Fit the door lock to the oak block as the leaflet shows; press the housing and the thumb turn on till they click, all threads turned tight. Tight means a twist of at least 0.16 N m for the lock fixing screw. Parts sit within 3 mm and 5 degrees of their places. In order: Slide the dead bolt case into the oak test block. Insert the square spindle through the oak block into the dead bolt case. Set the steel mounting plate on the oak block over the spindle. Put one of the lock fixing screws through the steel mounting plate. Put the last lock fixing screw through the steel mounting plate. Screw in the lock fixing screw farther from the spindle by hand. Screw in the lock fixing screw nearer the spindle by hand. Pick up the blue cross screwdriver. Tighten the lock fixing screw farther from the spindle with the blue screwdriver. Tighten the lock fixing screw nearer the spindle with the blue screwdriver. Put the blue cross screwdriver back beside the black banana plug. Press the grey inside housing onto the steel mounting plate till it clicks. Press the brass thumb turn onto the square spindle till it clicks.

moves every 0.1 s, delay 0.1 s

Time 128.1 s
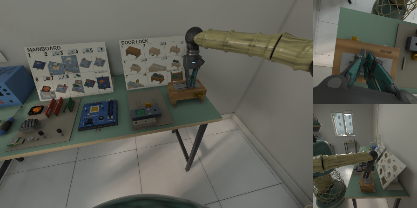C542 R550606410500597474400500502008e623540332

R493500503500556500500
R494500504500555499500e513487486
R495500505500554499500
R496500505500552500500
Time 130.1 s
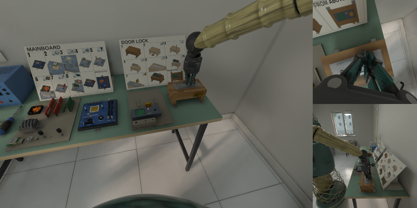C542 R551605418509597524593500463008e600490314

hold
hold
R499500500500495500500
R497499501500477500500
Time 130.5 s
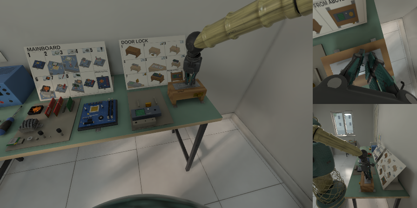C542 R551605418509597524593500464014e599490314

R495498501500459500500
R495498500500452501500
R494498499500452501500e544533501
R494498498500453501500
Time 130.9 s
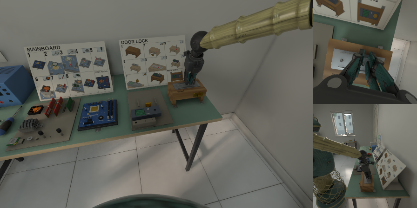C542 R549605418494597525598500521014e614499314

R494499497500453501500
R496501496500453501500
R497501495500453501500
R496500495500453501500
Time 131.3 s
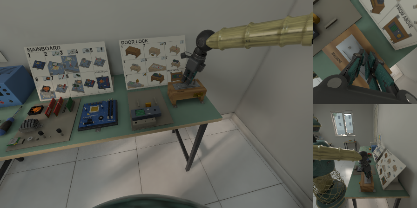C542 R546605416480597515561500579014e628514316

R496500494500453500500
R498500494500452500500
R500500494500451501500e498522512
R501500494500450501500
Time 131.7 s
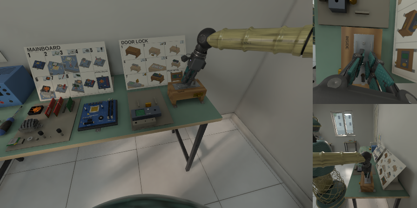C542 R546605414475597498495500600014e633528320

R502500494500449500500
R503500495500449500500
R504500495500448500500
R504501496500447500500
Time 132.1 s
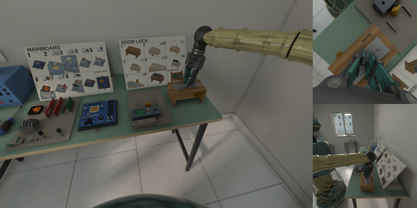C542 R547605411482597481428500569014e630535326

R505501497500445500500
R506502499500444499500
R507503500501444499500
R506503501501451500486
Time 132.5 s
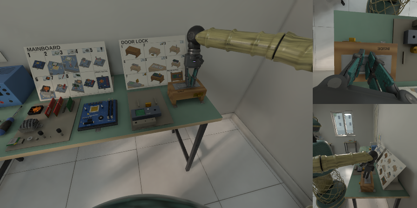C542 R550605410501597474400500495014e624540331

R503502500500472499500
R500500500500491499500
R500500500
R500500500500500500500
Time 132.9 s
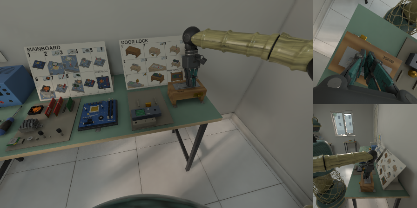C542 R551606411510597476408500460008e622540333

hold
hold
R497500499500523500500
R494500499500546499500
R493500500500555499500e508493493
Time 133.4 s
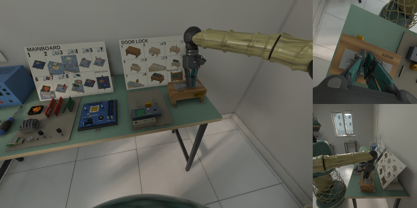C542 R550606410505597475402500482007e622540332

R493500501500556500500
R493500503500556500500
R494500504500555500500
R495500505499554499500
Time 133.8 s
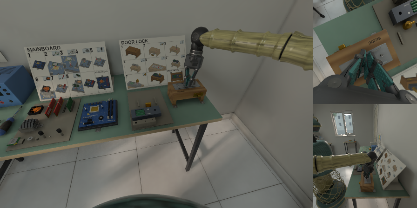C542 R547606411485597479419500559007e627538329

R496500505499553499500
R497500506500552500500
R498500506500550500500
R499500506500549500500
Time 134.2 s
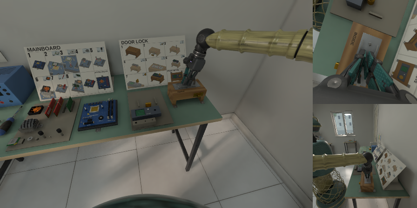C542 R546606414474597496483500599007e632533323

R500500506499549499500
R502500505499548499500e490467490
R502500505499548499500
R503500504500547499500
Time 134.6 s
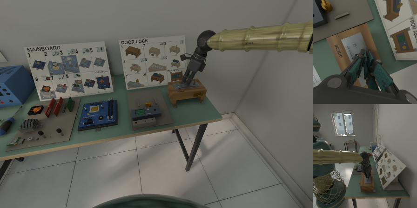C542 R546606416478597513552500585007e631521318

R504500503500547500500
R505500502499547500500
R505500502499548499500
R505500501499548499500e454462499
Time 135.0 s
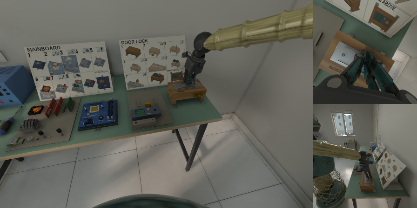C542 R548606418491596525595501532007e622507315

R506500499499550499500e450464499
R505500499499547499500e452471501
R503500499500528499500
R501500499500510499510
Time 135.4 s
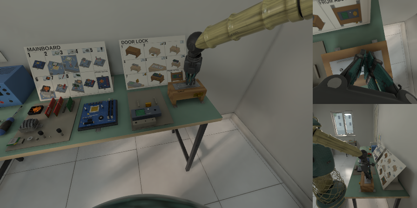C542 R551606418508597524594500466008e603492315

R500500499500502500506
hold
hold
R499500500500495500500
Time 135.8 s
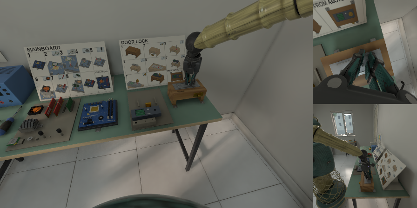C542 R551606418509597524593500463014e600491315

R497499501500477500500
R495498501500460500500
R495498500500454501500
R494498499500453501500
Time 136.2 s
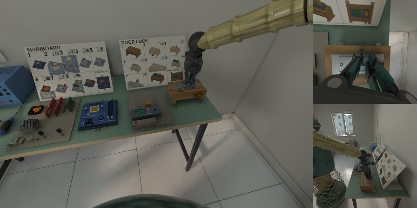C542 R549605418500597526600500502014e609496315

R494498498500452501500e538535502
R495499497500453501500
R495500496500453501500
R496501496500453501500
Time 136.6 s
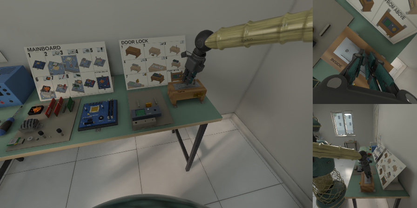C542 R547605417483597519575500566014e625510315

R496500495500453501500
R497500494500453500500
R499500494500453500500
R499501494500451501500
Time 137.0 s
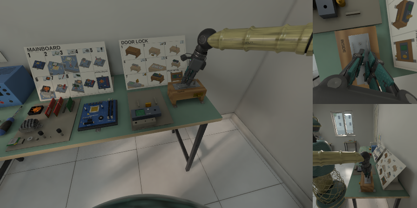C542 R546605414475597504515500599014e633525319

R500501494500450501500
R501500494500450500500e490515514
R502499495500449500500e487512514
R504500495500448500500e486511514
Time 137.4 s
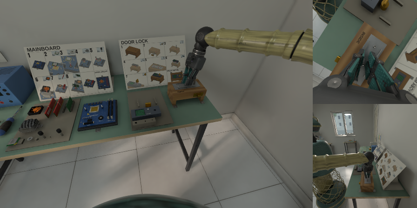C542 R546605412479597485444500583014e631535324

R505501496500447500500e485509513
R506501497500445500500
R506501499501444499500
R506503500501444499500
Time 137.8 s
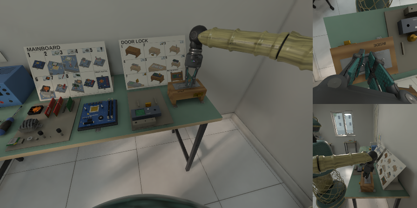C542 R549605410495597475402499517014e626539330

R506504500500450499486
R503503500500470499500
R501500500500489499500
hold
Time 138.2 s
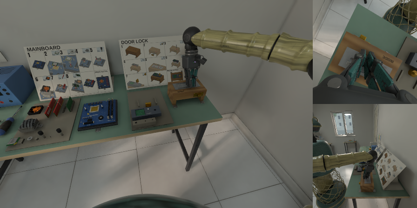C542 R551606410510597476408500461008e622540332

hold
hold
R497500500500523500500
R494500499500546500500
R492500500500556500500
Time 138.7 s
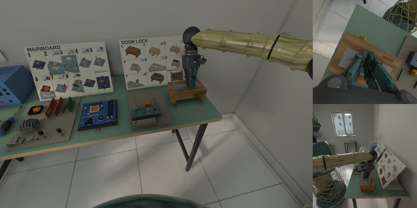C542 R551606410508597475404500472008e622540332

R493500502500557499500
R493500503500556499500
R494500504500555499500
R495500505500554500500
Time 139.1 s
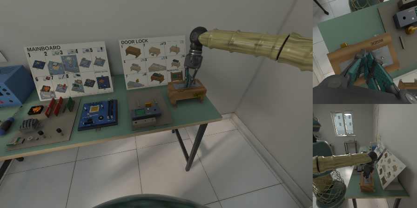C542 R548606411487597477414500551008e627539329

R496500506500553500500
R497500506500552499500e508479486
R499500506500550499500
R500500506499550500500
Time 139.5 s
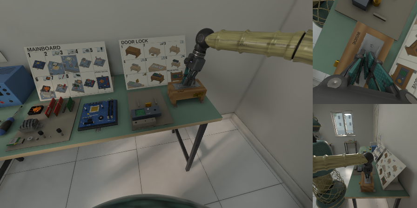C542 R546606413475597493474500597008e632533323

R501500506499549500500
R502500505499548499500
R503500505499548499500
R504500504499548499500
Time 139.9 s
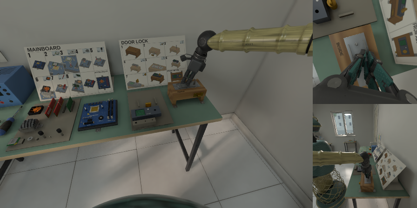C542 R546606416476596511544500590008e632523318

R505500503499548499500e474460493
R505500502499548499500e467459495
R505500501499548499500e463461497
R506500500499548499500e459464498
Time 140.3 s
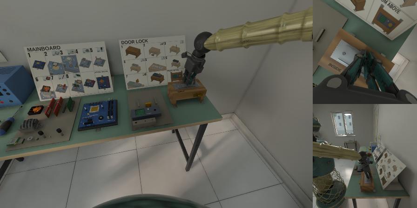C542 R548606418489596524591500541008e622507315

R506500499499549500500e454466499
R505500498499546499500e455472501
R503500498500530499500e470483501
R501500498500511500510
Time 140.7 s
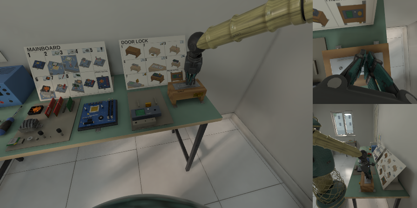C542 R551606418506597525596501473007e605494315

R500500499500502500506
R500500499500501500500
hold
R499500500500497500500
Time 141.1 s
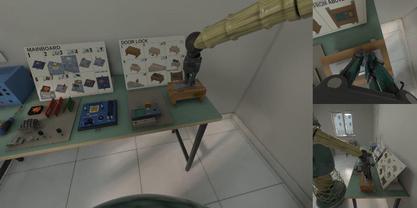C542 R551606418509597524593500463014e602492315

R497499500500480500500
R495498500500462500500
R495498500500453501500
R494498500500452501500
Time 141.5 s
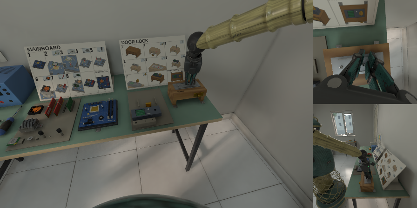C542 R550605418503597526600500491014e610496315

R494498499500453501500e537534502
R494499497500453500500
R495499496500453501500
R496501495500453501500
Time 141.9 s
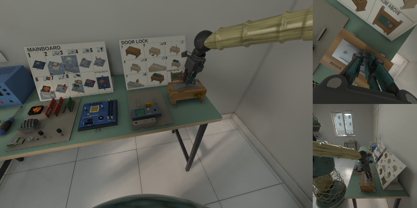C542 R547605417486597521582500558014e626511316

R497501495500453501500
R496500494500453500500
R498499495500452500500
R499500494500452501500
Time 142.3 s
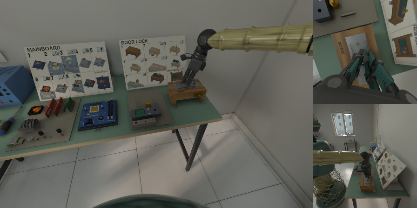C542 R546605415475597507525500597014e633526319

R501501494500451501500
R502501494500449500500
R502500494500448500500
R503500495500448500500e484509515
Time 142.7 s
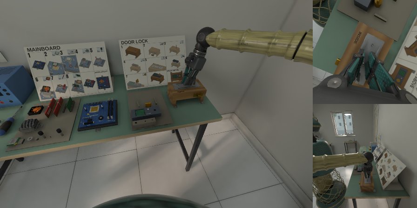C542 R546605412477597488454500589014e632536324

R505500496500447499500
R505500497500445499500
R506502498500445499500
R507503500500444500500
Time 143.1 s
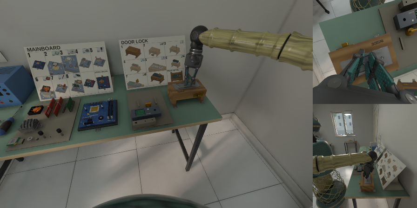C542 R549605410492597475405500530014e626539330

R507504501500447500486
R503503501500467499500
R500501500501488499500
hold
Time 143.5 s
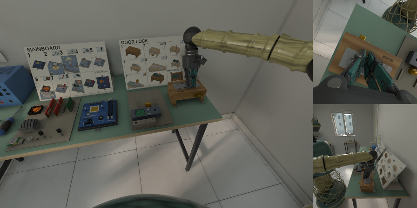C542 R551606411510597476408500462008e622541333

hold
hold
R497500499500524500500
R494500499500547500500
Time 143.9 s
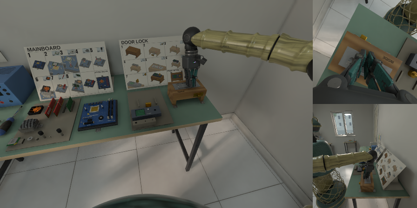C542 R551606411510597477408500460007e622541333

R493500500499555500500
R493500501499557499500
R493500503500556499500
R494500504500555499500
